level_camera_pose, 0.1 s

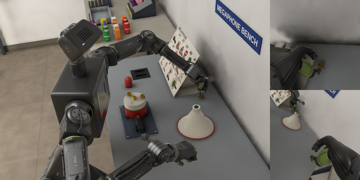R 113 961 823, 16 98 14, 76 -21 61, 19, tips 15 30 124, 24 64 125, 6 64 125, -10 40 66, -21 39 59. L 295 1119 1461, 0 100 0, -57 0 -82, 41, tips 15 -19 125, 24 -75 125, 7 -75 125, -10 -40 66, -21 -39 60. Base. Camera 1163, -5 59 80, 100 8 0
R528740456516598514576479561019t500500500i500500500m500500500r500500500l500500500 L574780615500600500443500418041t500500500i500500500m500500500r500500500l500500500 B500500500

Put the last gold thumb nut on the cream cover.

R528740456516598514576479561020l501500499 L574784615500600500443500418027t500491500i500505500m500505500l499500500
